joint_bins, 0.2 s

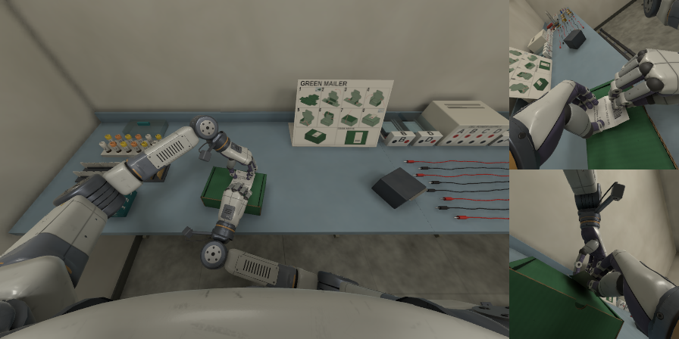R joints 12 -1 -73 91 94 91 -96, 456 56 107, 83 -26 -49, 47 -15 87, 0, tips 15 43 124, 20 54 125, 4 53 126, -12 48 121, -27 50 109. L joints 55 29 -61 88 89 -74 -42, 510 47 106, -12 0 -99, 1 100 0, 33, tips 15 -23 124, 21 -71 125, 4 -70 125, -13 -71 122, -27 -74 109. Torso joints 732. Base. Head 0 52. Camera 125 0 636, 62 0 -79, 0 -100 0

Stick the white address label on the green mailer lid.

128 128 128 128 128 128 128 0 128 128 128 128 128 128 128 128 128 128 128 128 128 128 128 125 127 127 125 127 131 124 88 128 128 128 128 128 128 128 128 128 128 128 128 128 128 128 128 128 128 128 128 128
